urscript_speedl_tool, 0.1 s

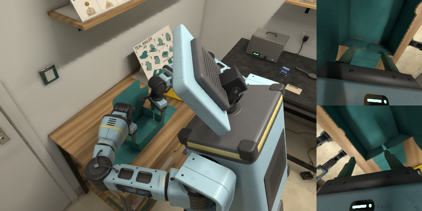R 4 886 805, 2 100 -1, -57 2 82, 85. L -153 915 660, 1 100 1, 82 0 -58, 74. Base. Camera 1802, 1 72 70, 100 -1 0

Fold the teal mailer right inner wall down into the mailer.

speedl(in_tool([-0.133, 0.066, 0.001, -0.04, 0.00, 0.69]), a=5) # right
rq_move(59) # right
speedl(in_tool([0.000, 0.000, 0.000, 0.00, 0.00, 0.00]), a=5) # left
rq_move(81) # left
set_base([0.000, 0.000, 0.00])
